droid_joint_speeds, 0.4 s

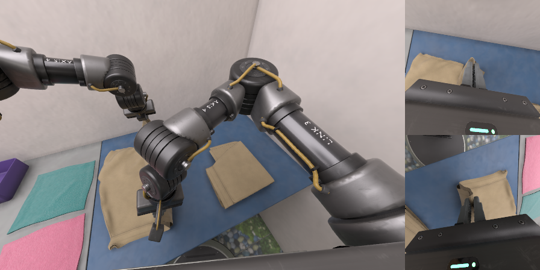R joints 100 -14 -93 122 -67 -3 32, 260 119 161, -7 26 -96, -24 93 27, 8. L joints 114 23 -117 100 -69 -17 0, 653 225 229, 56 15 -81, 25 -97 -1, 3. Torso joints 724. Base. Camera 131 -6 622, 70 -5 -72, -7 -100 0

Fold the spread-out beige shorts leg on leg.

[0.00, 0.11, 0.00, 0.14, -0.02, -0.05, 0.18, 1.00, -0.06, -0.21, 0.07, -0.22, 0.05, 0.07, -0.16, 1.00, 0.000, 0.000, 0.000, 0.178]
